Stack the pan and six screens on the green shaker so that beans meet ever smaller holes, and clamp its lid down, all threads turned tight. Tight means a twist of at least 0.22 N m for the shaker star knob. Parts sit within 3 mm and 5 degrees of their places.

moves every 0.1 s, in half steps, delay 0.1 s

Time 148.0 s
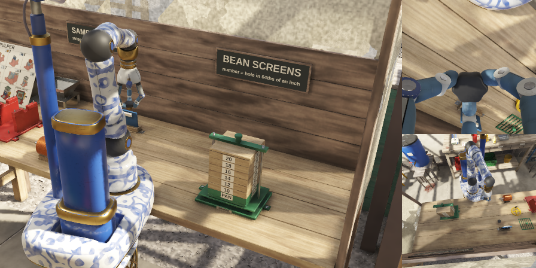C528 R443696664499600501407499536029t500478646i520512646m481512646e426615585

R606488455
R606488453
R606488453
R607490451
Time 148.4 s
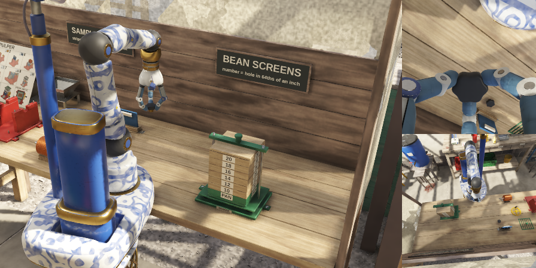C528 R464693655499600501407499536029t500478646i520512646m481512646e426615584

R604492453
R605496451
R608498450
R605498451
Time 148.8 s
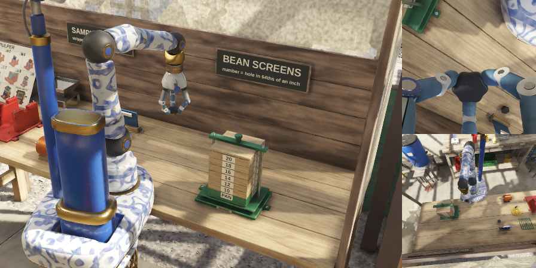C528 R486692644499600500407499536029t500478646i520512646m481512646e430615588

R603498450501498498500
R603498450
R601500451
R580500461
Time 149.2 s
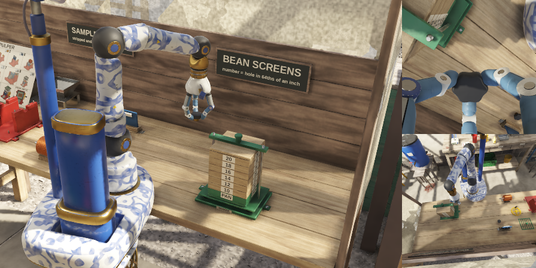C528 R507692634499600501406499535029t500478646i520512646m481512646e437614597

R559500472
R531498486
R513500494
Ri475484485m525484485
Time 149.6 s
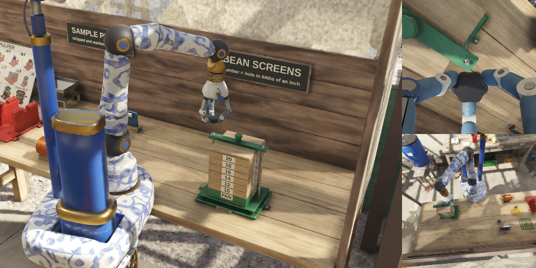C528 R517692629500600500406500535029t500478646i520512646m481512646e441614601

hold
R500502500
R500516494
R503532486
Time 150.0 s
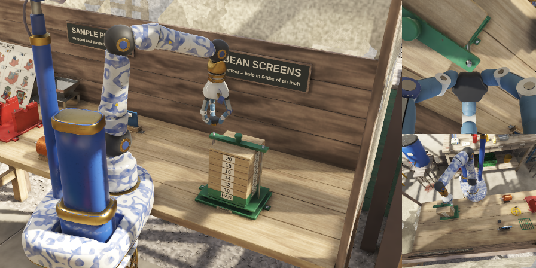C528 R517694628500600500406500535029t500478646i520512646m481511646e442614601

R504532489
R503524497
R501514503
R501510504
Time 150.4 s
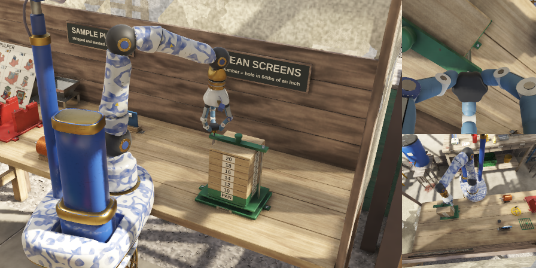C528 R518699627500600500406500535029t500478646i521512646m481511646e443615602

R499506504
R497506503
R497506503
R499506504
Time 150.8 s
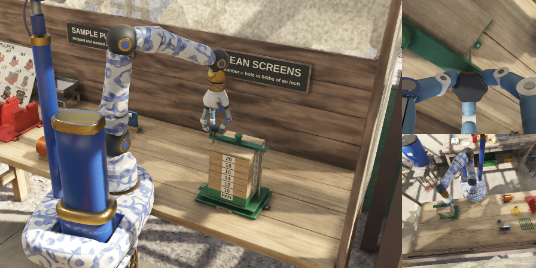C528 R517700627500600500406500535029t500478646i521511646m481511646e443615602

hold
hold
R501500504500504500500
R503502503502516501500
R505504504502530501500
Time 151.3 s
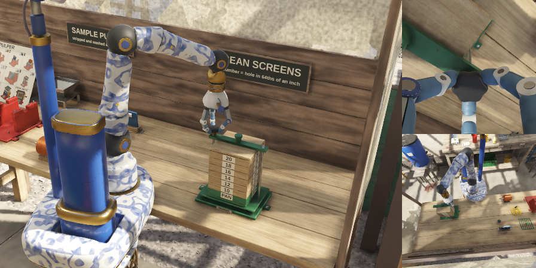C528 R517701627500600499407501537029t500478646i521511646m482511646e443615603

R504502501502538501500t500521489i473487484m523484485
R500502500500538500500
R497502501500538500500
R497502503500540500500
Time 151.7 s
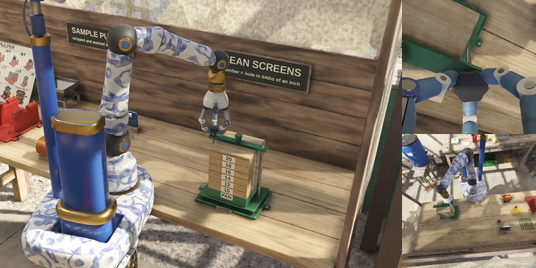C528 R518701627500600500418500557029t500478646i521511646m482512646e443615603

R499502504501540503500
R501502504501544503500
R501502504500570500500
R501502504500598500500
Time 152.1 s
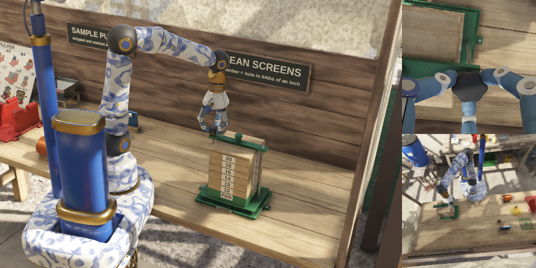C528 R517701627500600500442500582029t500478646i521511645m482511646e443615603

R501502504500610500500
R501502504499616502500
R501502504499618502500
R501504504502616501500i474488485
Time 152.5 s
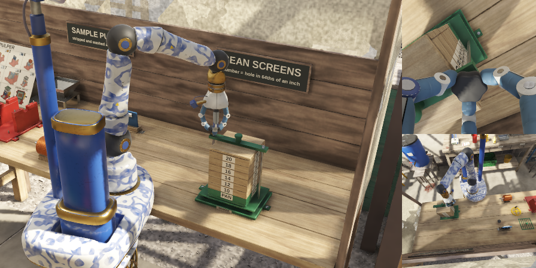C528 R517701627500600500507500600029t500477646i521510645m481511646e443615603

R501502504500616500500
R501502504500608500500
R501502504500570500500
R501502503502530501500
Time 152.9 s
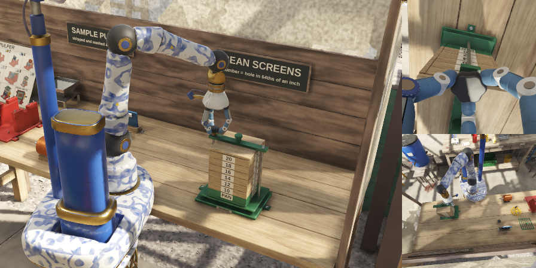C528 R517701627501600500581500559029t500477646i520511645m480510646e443615602

hold
hold
R501498504
R501494504i476487486
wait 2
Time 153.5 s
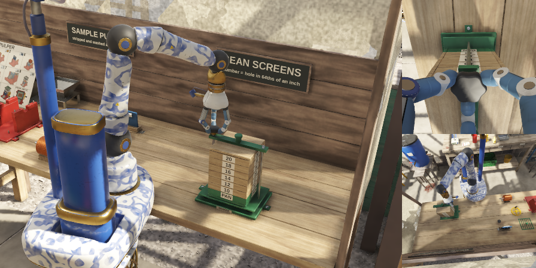C528 R517701627500600500584500554030t500477646i520512646m480511647e443615602

R500500500500500500500
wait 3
Rt500519491i479488489m522488488
Rt500508497i491495496m510494496
Rt500499500i500500501m500500501
Rt500499500i501500500m499500500
Rt500499500i501501500m499501500
Rt500498499i501501499m499501499
Rt500496499i504502499m496502499
Rt500491500i508505500m491506499
Rt500493501i507504501m492505500
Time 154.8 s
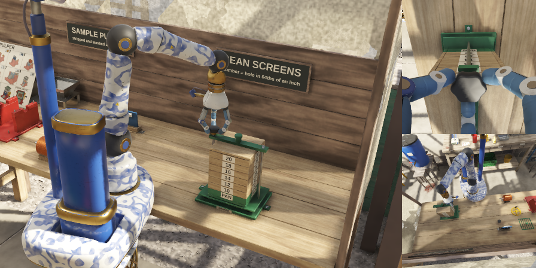C528 R517701627500600500584500554041t500471646i525514645m475513646e443615602

Ri504503501m495504500
R501498503
R504496525501488498500
R511492553501476498500i501500500
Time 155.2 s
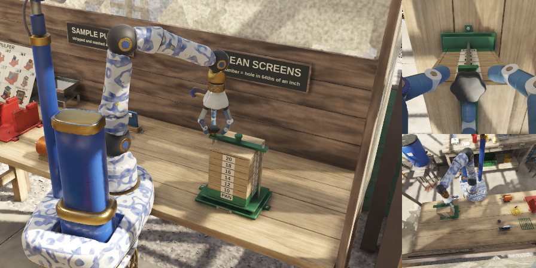C528 R518701629500600500583500556051t500466647i529517646m470517646e443615603

R518492562500468500500
R523496553500468500500
R533498531502466501500
R540498512503466499500t500506498
